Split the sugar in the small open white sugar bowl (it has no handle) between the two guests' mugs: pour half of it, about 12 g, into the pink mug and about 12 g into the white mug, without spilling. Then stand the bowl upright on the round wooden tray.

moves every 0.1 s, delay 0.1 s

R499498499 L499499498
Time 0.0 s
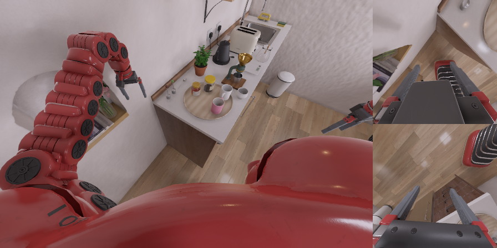C559 R666627317500600500402500482080e630560283 L433626367500600500598500517080e425562319

R499501498 L499502498
R499507498e500509501 L499508498e501508501
R499517498e500518501 L499517499e501518502
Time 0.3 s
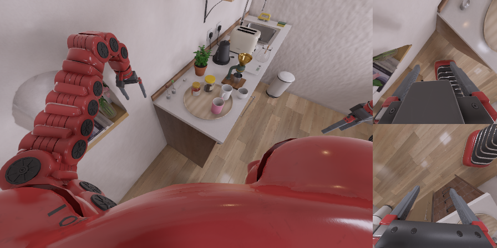C559 R666627317500600500402500483080e630560283 L433627367500600500598500517080e425562319

R499526498e500527501 L499527499e501527502
R499533499e500532501 L499533499e501532501
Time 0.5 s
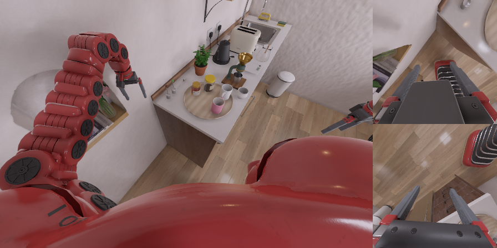C559 R666627317500600500402500483080e630560283 L433627367500600500598500517080e425562319

R499534499e500533501 L499534499e501533501
R499531498e500531501 L499531498e501531501
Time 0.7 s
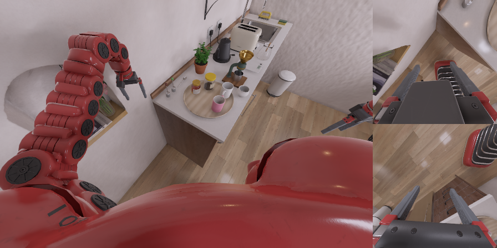C559 R666627317500600500402500483080e630561283 L433627367500600500598500517080e425562319

R499528498e500529501 L499529499e500529500
R499524498e500527501 L499525498e500526500
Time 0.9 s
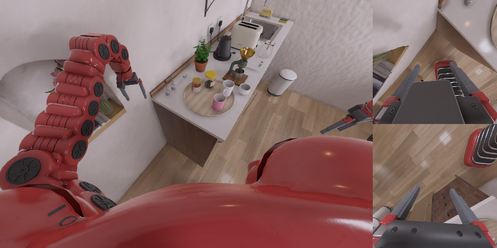C559 R666628317500600500402500483080e630562283 L433628367500600500598500517080e425564319

R499518499e500522502 L499519499e500522501
Le500515501
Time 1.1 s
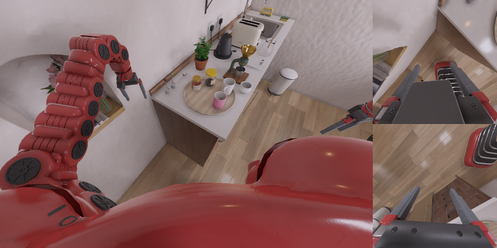C559 R666628317500600500402500483080e630561283 L433628367500600500598500517080e425563319

L500503499
hold
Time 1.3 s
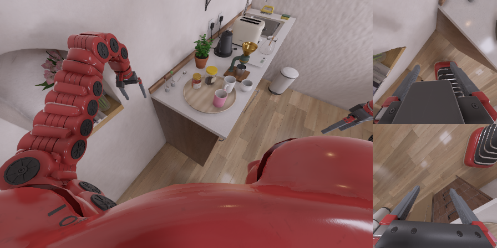C559 R666627317500600500402500483080e630561283 L433627367500600500598500517080e425562319

hold
hold
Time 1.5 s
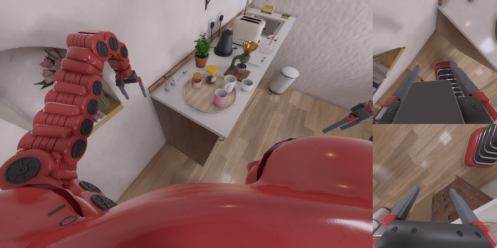C559 R666626317500600500402500483080e630560283 L433626367500600500598500517080e425561319

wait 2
R499502504501496499460
R500505512502491497500
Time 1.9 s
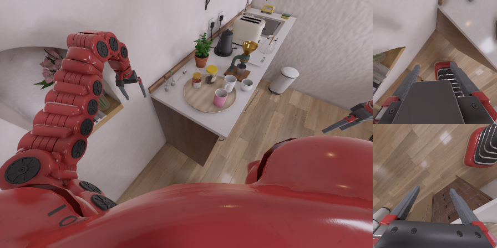C559 R666626317500600500402500483080e630560283 L433626367500600500598500517080e425561319

R501511526503483494500
R502517539504475492500
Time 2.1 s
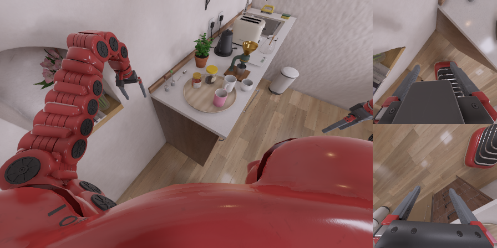C559 R666627319501600501402501479069e630560284 L433626367500600500598500517080e425561319

R501520550505469489500e488523526 Le499500501
R499521555506465488500e487525527
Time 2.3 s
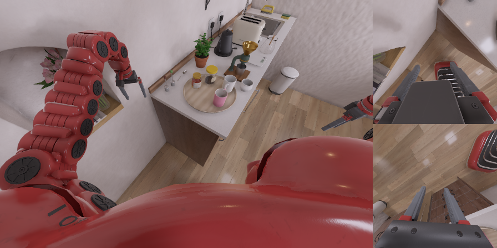C559 R666629324504600502405504469040e629562287 L433626367500600500598500517080e425561319

R497519559506464487500e484525526 Le500499501
R494518559506463486500
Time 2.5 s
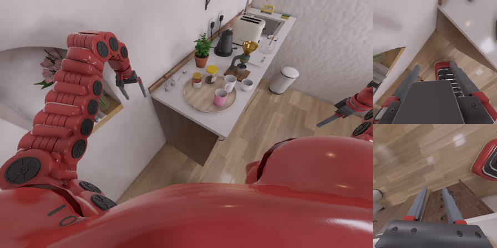C559 R667633332509599506413510452040e627565291 L433626367500600500598500517080e425562319

R490516559505463485500e481525525 Le502502502
R487513560505463485500
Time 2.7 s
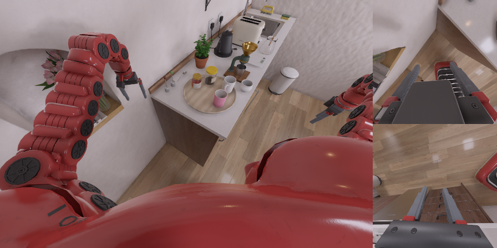C559 R666637341513598511425517436040e625569295 L433627367500600500598500517080e425562319

R484511561505463484500
R481510560505464484500
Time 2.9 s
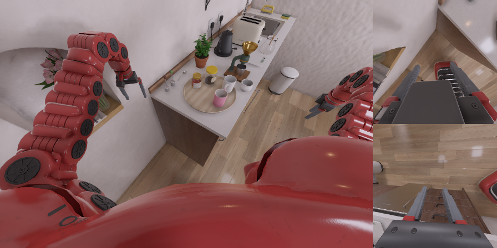C559 R664639351518597516441524423040e622572299 L433627367500600500598500517080e425562319

R478507560505464483500
R474504560505464483500
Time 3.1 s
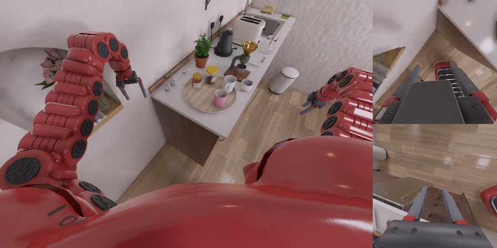C559 R662641360522595522459530414040e619574303 L433627367500600500598500517080e425562319

R471502559505464483500
R468501559505464482500
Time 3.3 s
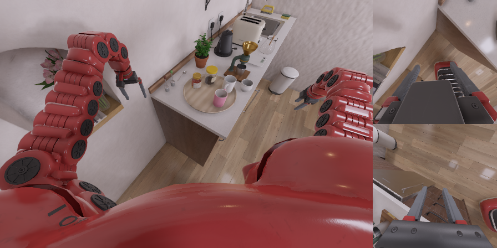C559 R658642369525592529479534408040e616575307 L433627367500600500598500517080e425562319

R464500558505464482500
R460498558506465481500
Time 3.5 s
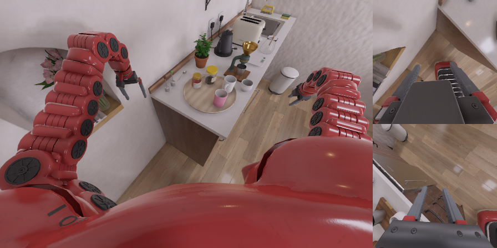C559 R654643379527590535500537407040e613576310 L433627367500600500598500517080e425562319

R457497557506465481500
R453498555506466480500
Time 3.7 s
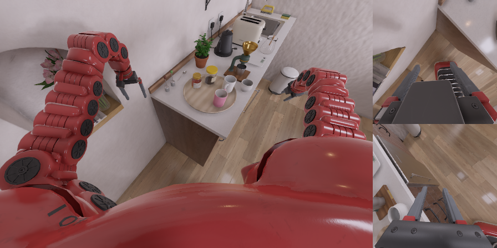C559 R650643386528587541516538409040e609577313 L433627367500600500598500517080e425562319

R448498554506466480500
R446497553507466479500
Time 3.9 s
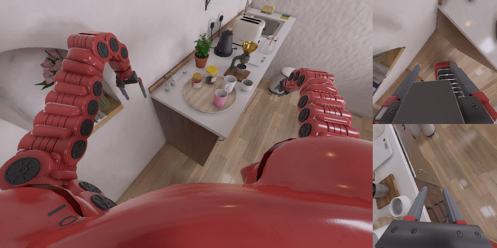C559 R642643397528582550541537417040e605578316 L433627367500600500598500517080e425562319

R443497550508467479500
R440498547508468479500
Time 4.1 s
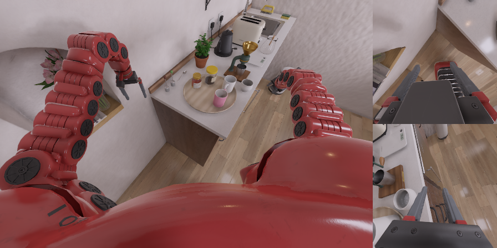C559 R634643405527577557559534427040e601580318 L433627367500600500598500517080e425562318

R438499544509469480500
R439500540509471480500
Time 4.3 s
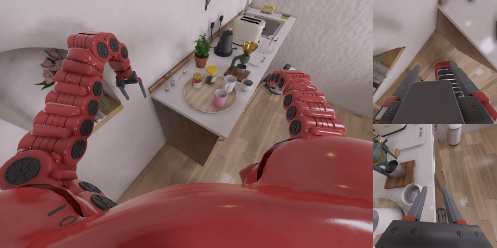C559 R625643413524572565575529440040e597581321 L433627367500600500598500517080e425562318

R444501534508475482500
R451501527507479485500
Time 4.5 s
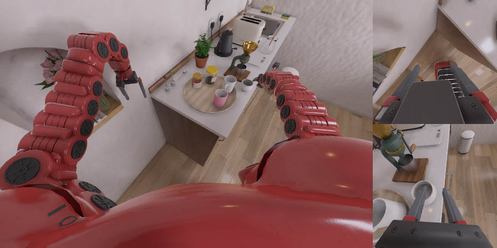C559 R618644418522568570584524451040e593583323 L433627367500600500598500517080e425562318

R463501519506485489500
R474501511504489493500
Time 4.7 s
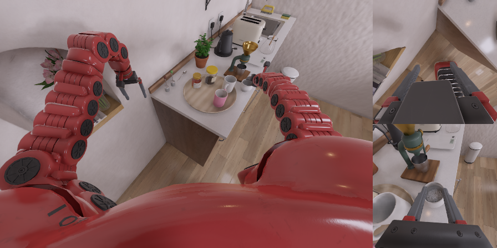C559 R608644425518562576593515466040e589585325 L433627367500600500598500517080e425562318

R485499506503494496500
hold
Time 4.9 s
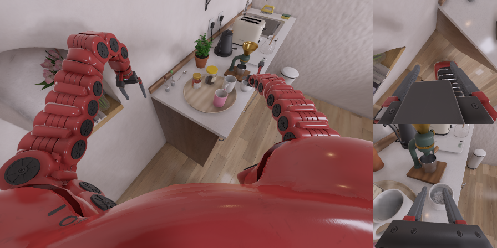C559 R604644427516560578595512471040e587586326 L433627367500600500598500517080e426562318

hold
hold
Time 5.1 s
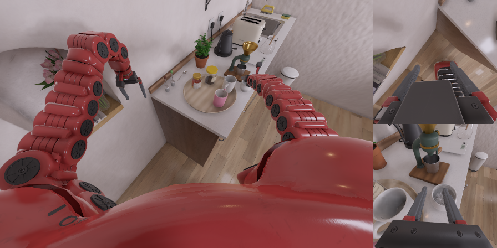C559 R601645428514559579596511475040e586586326 L433627367500600500598500517080e425562318

hold
hold
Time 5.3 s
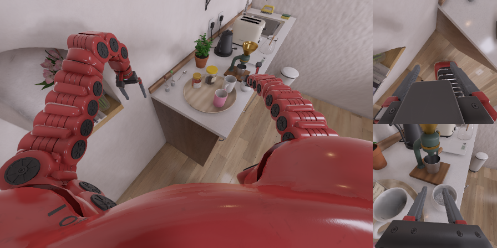C559 R601645428514559580596510475040e586586326 L433627367500600500598500517080e425562318

hold
hold
R499497498
R499496497
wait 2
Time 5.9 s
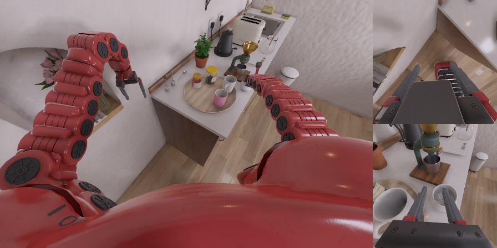C559 R601644428514558580596510475040e586586326 L433627367500600500598500517080e425562318

hold
hold
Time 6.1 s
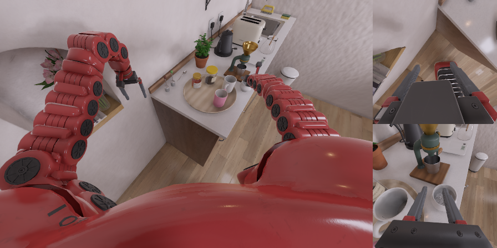C559 R601644428514558580596510475040e586586326 L433627367500600500598500517080e425562318

R499502501
R498507504
R497514507
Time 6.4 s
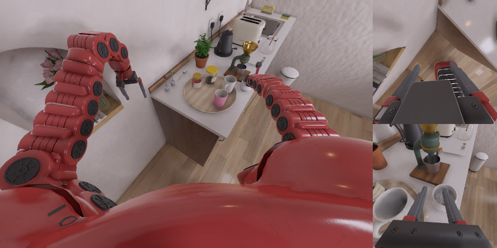C559 R601644428514558580596510475040e586586326 L433627367500600500598500517080e425562318

R497520508
R498522507
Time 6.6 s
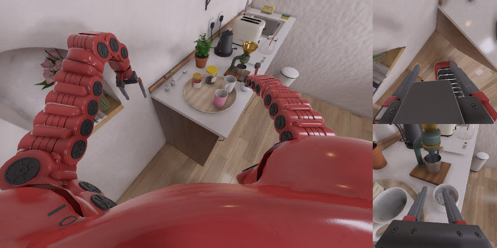C559 R601646429514558580596511475040e586587328 L433627367500600500598500517080e425562318

R499522505
R499518503
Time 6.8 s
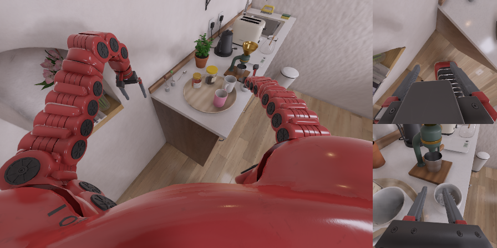C559 R600650431514558580596511475040e586589330 L433627367500600500598500517080e426562318

R500512501
R499506500
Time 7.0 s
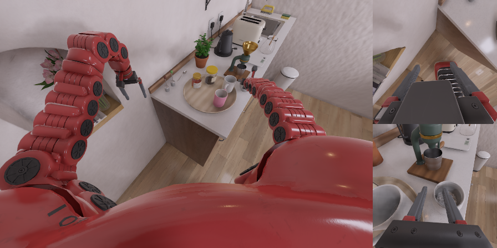C559 R600653431514558580596511475040e585591331 L433627367500600500598500517080e425562318

hold
hold
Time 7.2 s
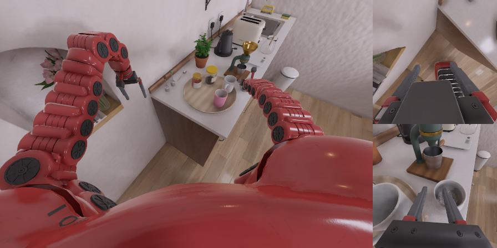C559 R600655432514558580596511475040e585593332 L433627367500600500598500517080e425562318

hold
R500498499500500500460
hold
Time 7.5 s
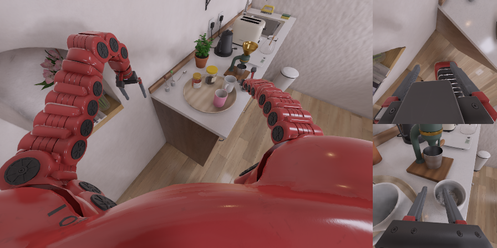C559 R600655432514558580596510475040e585593332 L433627367500600500598500517080e425562318

hold
hold
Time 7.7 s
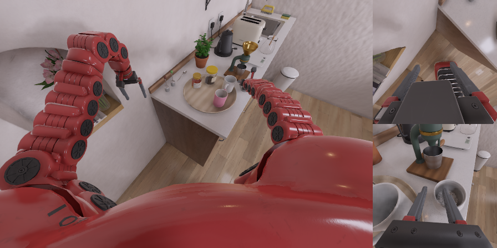C559 R600655432514559580596510475040e585593332 L433627367500600500598500517080e425562318

hold
hold
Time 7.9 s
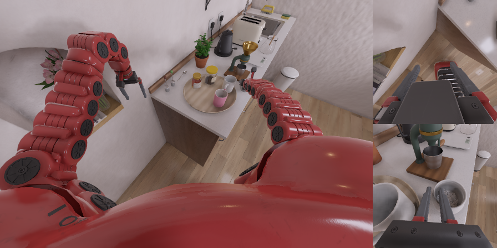C559 R600655432514559580596511475012e585593332 L433627367500600500598500517080e425562318

hold
hold
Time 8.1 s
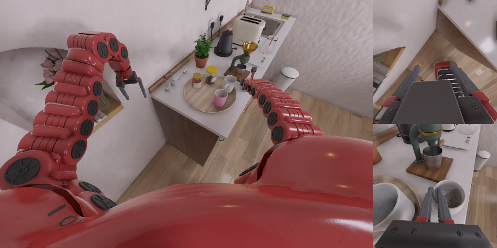C559 R601655432514559580596510475011e585593332 L433627367500600500598500517080e425562318

hold
R498499499
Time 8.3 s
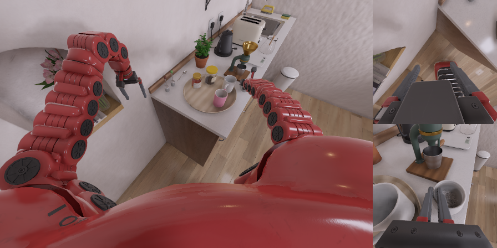C559 R601655432514559580596510475010e585593332 L433627367500600500598500517080e425562318

hold
R497499499
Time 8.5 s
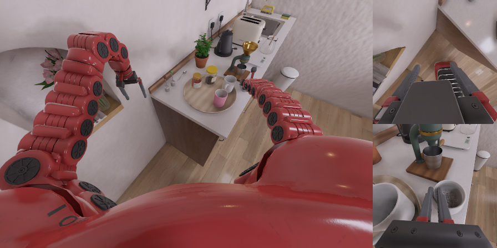C559 R601655432514559580596510475010e585593332 L433627367500600500598500517080e425562318

hold
hold
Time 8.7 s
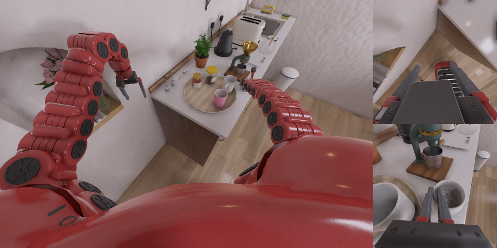C559 R600655432514559580596510475010e585593332 L433627367500600500598500517080e425562318

hold
hold
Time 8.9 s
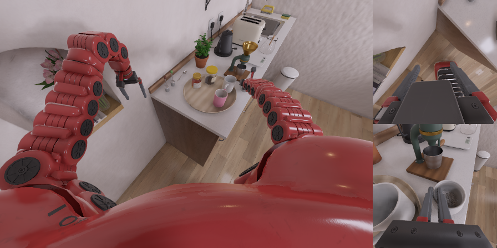C559 R600655432514559580596510475010e585593332 L433627367500600500598500517080e425562318

hold
R499494499
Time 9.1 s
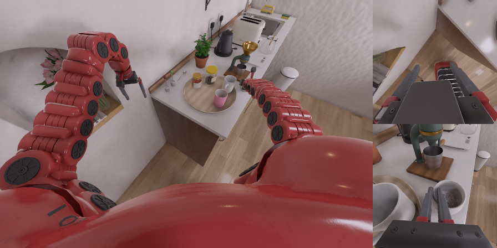C559 R600655432514559580596510475010e585593332 L433627367500600500598500517080e425562318

R498487499
R497474498500500501500
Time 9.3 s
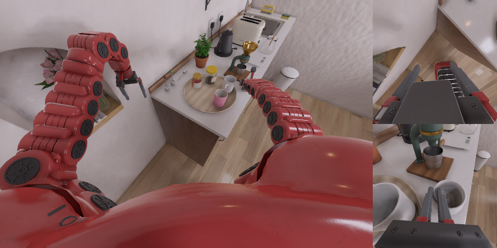C559 R600655432514559580596510475010e585593332 L433627367500600500598500517080e425562318

R496461496499500501500
R493448493497500503500
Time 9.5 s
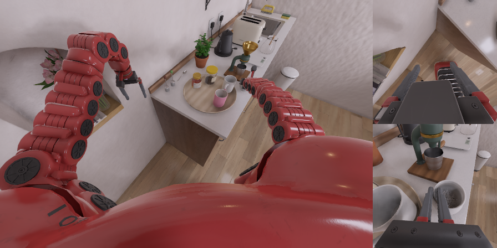C559 R600653432514559580596511475010e585591331 L433627367500600500598500517080e425562318

R488440491496501504500
R481436489495501506500e498476488
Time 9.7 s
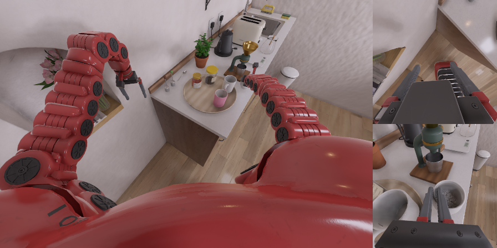C559 R599647431514560579596511474010e585587330 L433627367500600500598500517080e425562318

R474441486494501507500
R472453487495501507500e489501495 Le500499502
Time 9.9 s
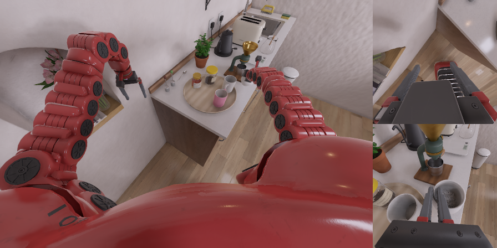C559 R597637430513563577595513473010e584582328 L433627367500600500598500517080e425562318

R476467487496502507500e484516498
R481478488496502506500e481522502
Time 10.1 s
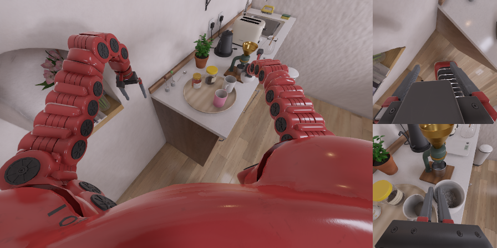C559 R592629428510566574595516472010e583581326 L433627367500600500598500517080e425562318

R486484488496503505500e480517504
R485485488496503505500e482508506
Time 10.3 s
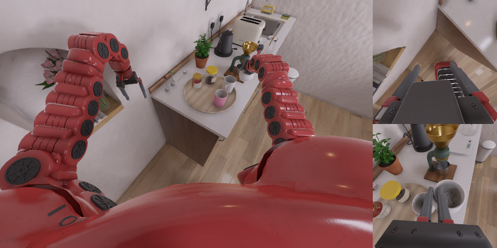C559 R588625426508568573594520471010e581584326 L433627367500600500598500517080e426562318

R477485485495504507500e476506508
R464483479493506510500e462506511
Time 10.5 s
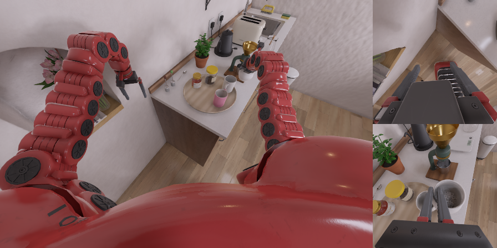C559 R586623424507570571593522469010e578586326 L434626367500600500598500517080e426562318

R453482474491509514500e448508515
R447484471490512516500e440507516
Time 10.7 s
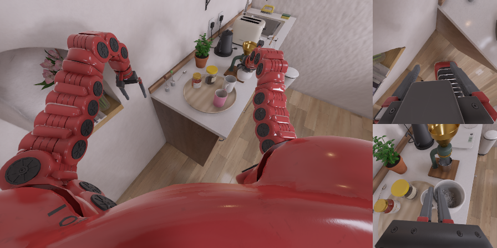C559 R582621422505572569591525467010e573587327 L433626367500600500598500517080e425562318

R446490471489514517500e441506518
R449494473490515516500e447504515
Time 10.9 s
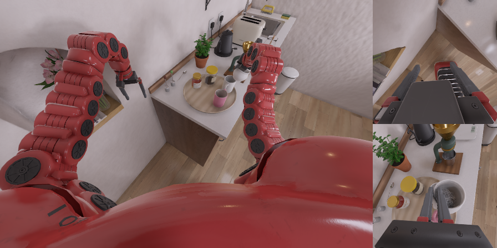C559 R574617418502576565586531461009e564588329 L433627367500600500598500517080e425562318

R452497476492516516500
R456498478493517516500
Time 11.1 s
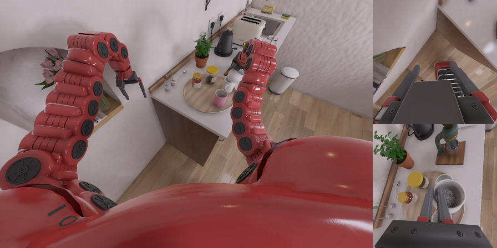C559 R566617413500579561580537452009e555589331 L434627367500600500598500517080e426562318

R461500480494518516500
R464502481495519516500
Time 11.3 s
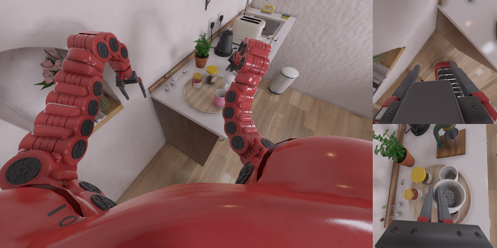C559 R559616410498581558572542444009e549589332 L434626367500600500598500517080e426562318

R467504483496519516500
R468506483497519515500 L500499499
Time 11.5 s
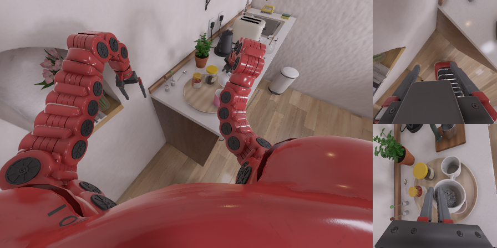C559 R553617407496583556562546436009e543589332 L433626367500600500598500517080e426562318

R472506483498519515500
R475506484499518514500
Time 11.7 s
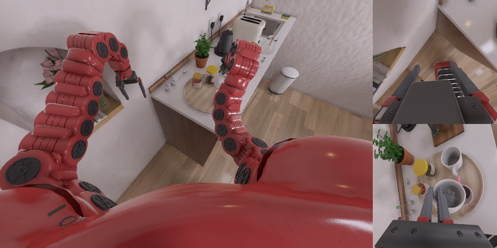C559 R549617406495583555554549431009e538590330 L433626367500600500598500517080e426562318

R480505486499515512500
R485503489499511509500
